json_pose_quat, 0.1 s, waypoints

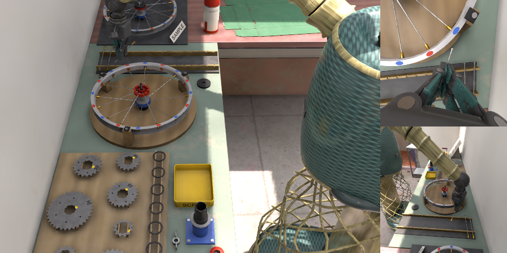R 897 -385 112, 2 4 -100, 98 -21 1, 1. Base. Camera 375 948 1130, 12 -69 -72, -98 -18 0
{"arm": {"position": [0.897, -0.385, 0.112], "rotation": [0.012, -0.776, -0.630, -0.021], "gripper": 0.001}, "base": [0.000, 0.000, 0.000]}

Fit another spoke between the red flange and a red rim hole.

{"arm": {"position": [0.879, -0.368, 0.118], "rotation": [0.017, -0.821, -0.570, -0.029], "gripper": 0.000}, "base": [0.000, 0.000, -0.001]}
